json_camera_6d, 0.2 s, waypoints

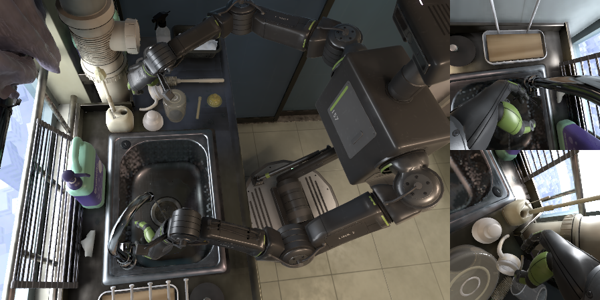R -258 -216 1100, 6 -2 100, -95 30 6, 46, tips 15 17 124, 24 78 125, 6 78 125, -10 40 66, -21 39 59. L -233 228 887, -72 -22 66, -6 -93 -37, 43, tips 15 -18 125, 24 -76 125, 7 -76 125, -10 -40 66, -21 -39 60. Base. Camera 1015, 10 -43 -89
{"right": {"position": [-0.258, -0.216, 1.100], "rotation": [0.305, 0.952, 0.002, -0.950, 0.304, 0.064], "gripper": 0.046, "thumb": [0.015, 0.017, 0.124], "index": [0.024, 0.078, 0.125], "middle": [0.006, 0.078, 0.125], "ring": [-0.010, 0.040, 0.066], "little": [-0.021, 0.039, 0.059]}, "left": {"position": [-0.233, 0.228, 0.887], "rotation": [-0.693, 0.302, -0.654, -0.055, -0.927, -0.370], "gripper": 0.043, "thumb": [0.015, -0.018, 0.125], "index": [0.024, -0.076, 0.125], "middle": [0.007, -0.076, 0.125], "ring": [-0.010, -0.040, 0.066], "little": [-0.021, -0.039, 0.060]}, "base": [0.000, 0.000, 0.000]}

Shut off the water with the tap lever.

{"right": {"position": [-0.263, -0.211, 1.106], "rotation": [0.312, 0.950, 0.006, -0.948, 0.311, 0.062], "gripper": 0.048, "thumb": [0.015, 0.015, 0.124], "index": [0.024, 0.078, 0.125], "middle": [0.006, 0.078, 0.126], "ring": [-0.010, 0.040, 0.067], "little": [-0.021, 0.039, 0.059]}, "left": {"position": [-0.233, 0.228, 0.887], "rotation": [-0.694, 0.302, -0.654, -0.055, -0.927, -0.370], "gripper": 0.043, "thumb": [0.015, -0.018, 0.125], "index": [0.024, -0.075, 0.125], "middle": [0.006, -0.076, 0.125], "ring": [-0.010, -0.040, 0.065], "little": [-0.021, -0.039, 0.060]}, "base": [0.000, -0.001, 0.000]}
